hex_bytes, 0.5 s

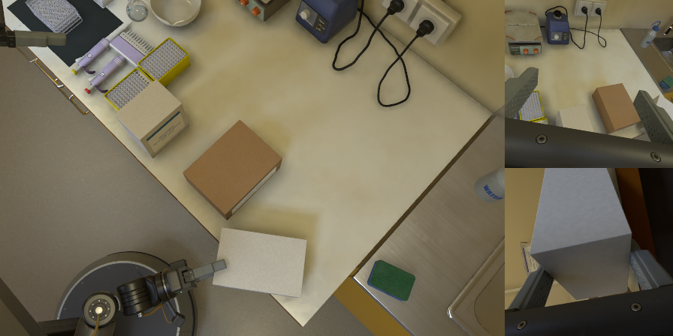R -67 1008 72, 95 0 32, 0 100 0, 78. L -334 594 463, 86 45 25, 32 -8 -94, 110. Camera 1060, 1 95 30, 100 -1 0

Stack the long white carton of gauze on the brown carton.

6DE4498168046357F961A800800800800800800000
